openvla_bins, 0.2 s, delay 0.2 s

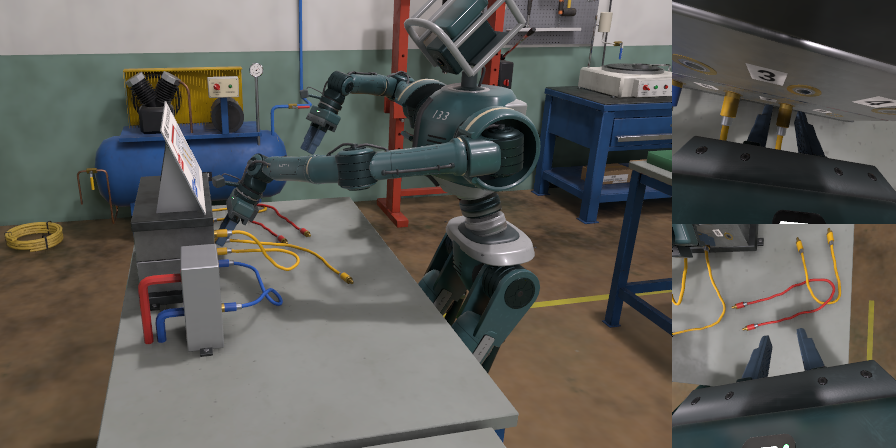R -81 -223 1812, -45 89 10, -46 -33 82, 36. L -291 35 1564, -53 82 20, -22 -36 90, 32. Base. Camera 1517, 1 -93 -36

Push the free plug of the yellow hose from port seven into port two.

134 147 103 128 101 118 83 141 112 121 128 128 128 83 128 128 128
